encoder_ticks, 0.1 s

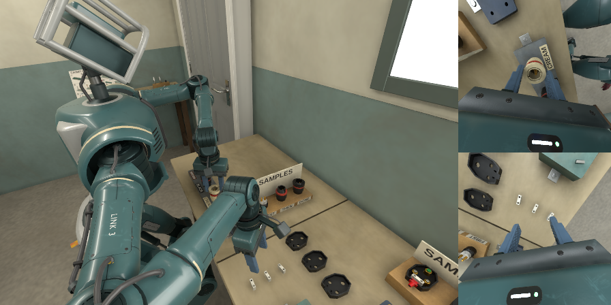R joints 94 102 -106 139 -110 82 -91, 278 -397 80, 12 -13 -98, -76 -65 0, 60. L joints 96 -5 -103 106 -88 75 164, 277 -97 76, 0 0 -100, -81 59 -1, 44. Torso joints 339. Base. Camera 103 -684 598, 33 79 -53, 90 -43 -8
3115,3203,847,3628,799,2985,1015,60,3139,1993,872,3254,1043,2901,3910,44,339,0,0,2048

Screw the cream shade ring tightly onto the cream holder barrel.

3115,3203,847,3628,799,2985,1015,60,3139,1993,872,3254,1043,2901,3908,37,339,0,0,2048
